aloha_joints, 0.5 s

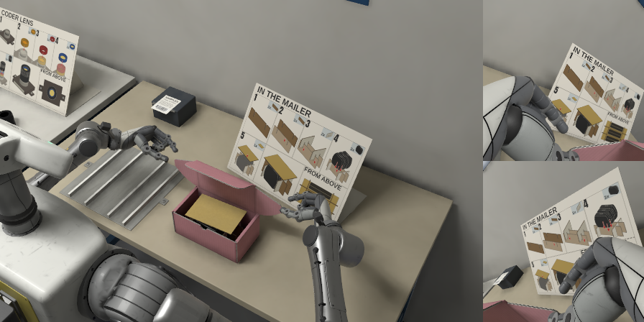R joints 16 59 -19 111 99 -32 38, 617 -250 180, -1 93 -37, 100 1 0, 15, tips 15 29 134, 16 73 135, 7 47 80, -11 43 71. L joints 13 33 -11 119 64 -50 55, 613 148 180, 2 -93 -37, -100 -2 0, 15, tips 15 -29 134, 16 -72 135, 7 -47 80, -11 -43 71. Torso joints 798. Base. Camera -270 -674 1257, 61 40 -68, 53 -85 -1
[0.230, 0.572, -0.191, 2.071, 1.115, -0.868, 0.962, 0.14, 0.015, -0.029, 0.134, 0.016, -0.072, 0.135, 0.007, -0.047, 0.080, -0.011, -0.043, 0.071, 0.272, 1.038, -0.328, 1.939, 1.721, -0.557, 0.670, 0.15, 0.015, 0.029, 0.134, 0.016, 0.073, 0.135, 0.007, 0.047, 0.080, -0.011, 0.043, 0.071, 0.798, 0.000, 0.000, 0.000]

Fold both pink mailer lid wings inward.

[0.238, 0.538, -0.226, 2.065, 1.069, -0.865, 0.972, 0.13, 0.015, -0.029, 0.135, 0.016, -0.071, 0.135, 0.007, -0.047, 0.080, -0.011, -0.043, 0.071, 0.280, 1.022, -0.382, 1.966, 1.620, -0.510, 0.753, 0.10, 0.015, 0.031, 0.133, 0.016, 0.070, 0.135, 0.006, 0.048, 0.079, -0.011, 0.043, 0.071, 0.798, 0.000, 0.000, 0.000]
